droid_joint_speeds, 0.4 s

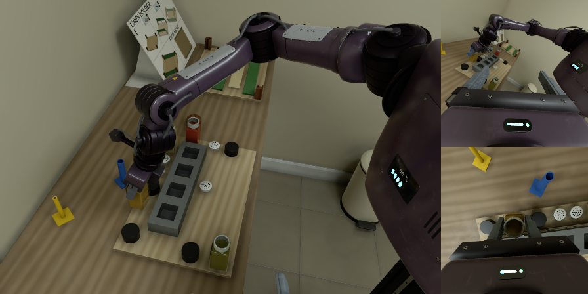R joints 64 57 -82 88 -62 -29 -41, 553 -344 98, 31 -14 -94, -43 -90 0, 44. L joints 26 52 -20 113 -67 41 -112, 397 68 369, -18 -97 -16, -89 9 44, 110. Torso joints 820. Camera 473 238 805, -16 -70 -70, -99 16 7

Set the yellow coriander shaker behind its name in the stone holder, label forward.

[-0.02, 0.58, 0.09, 0.72, -0.12, 0.06, 0.03, 0.69, 0.01, 0.00, 0.00, -0.01, 0.00, 0.00, 0.00, 0.00, 0.000]
